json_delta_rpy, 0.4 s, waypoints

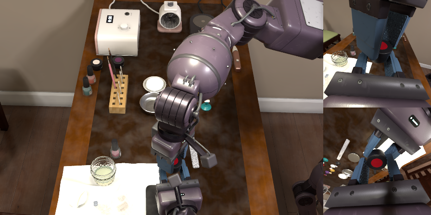R 775 165 233, 0 -1 -100, 56 83 -1, 41. L 772 168 194, 18 -98 0, -98 -18 -2, 38. Camera 806 760 1047, 0 -68 -73, -100 -2 2

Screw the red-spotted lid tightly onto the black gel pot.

{"right": {"position": {"x": -0.7, "y": -1.0, "z": -1.4}, "rotation": {"roll": -0.5, "pitch": 0.2, "yaw": -9.7}, "grip": 0.33}, "left": {"position": {"x": 0.5, "y": 0.6, "z": 1.0}, "rotation": {"roll": 0.0, "pitch": -0.1, "yaw": 0.2}, "grip": 0.30}}
